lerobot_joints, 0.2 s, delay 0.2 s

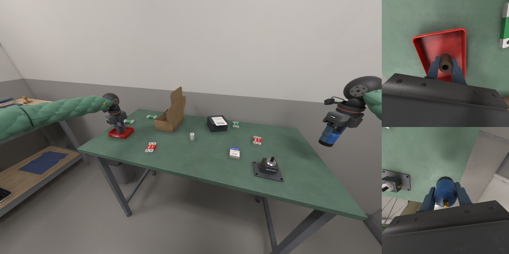R joints -36 78 57 116 90 -112 -164, 500 -674 1072, 0 0 -100, 4 -100 0, 45. L joints 96 43 -102 77 -84 82 -100, 936 344 931, 0 0 -100, 73 -68 0, 27. Torso joints 622. Base. Head -9 31. Camera 151 -16 1403, 84 -13 -53, -15 -99 0
{"right_j1.pos": -36.0, "right_j2.pos": 78.2, "right_j3.pos": 56.9, "right_j4.pos": 116.5, "right_j5.pos": 90.2, "right_j6.pos": -112.1, "right_j7.pos": -164.5, "right_grip.pos": 41, "left_j1.pos": 95.6, "left_j2.pos": 42.9, "left_j3.pos": -102.2, "left_j4.pos": 76.5, "left_j5.pos": -84.1, "left_j6.pos": 82.3, "left_j7.pos": -100.3, "left_grip.pos": 25, "t1.pos": 622.1, "forward.pos": 0.0, "left.pos": 0.0, "turn_left.pos": 0.0, "pan.pos": -8.6, "tilt.pos": 31.4}

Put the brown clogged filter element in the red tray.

{"right_j1.pos": -36.0, "right_j2.pos": 78.3, "right_j3.pos": 56.9, "right_j4.pos": 116.4, "right_j5.pos": 90.2, "right_j6.pos": -112.1, "right_j7.pos": -164.5, "right_grip.pos": 32, "left_j1.pos": 95.2, "left_j2.pos": 42.9, "left_j3.pos": -102.3, "left_j4.pos": 76.5, "left_j5.pos": -84.3, "left_j6.pos": 82.0, "left_j7.pos": -100.3, "left_grip.pos": 0, "t1.pos": 622.2, "forward.pos": -0.1, "left.pos": -0.1, "turn_left.pos": 0.0, "pan.pos": -8.7, "tilt.pos": 31.5}
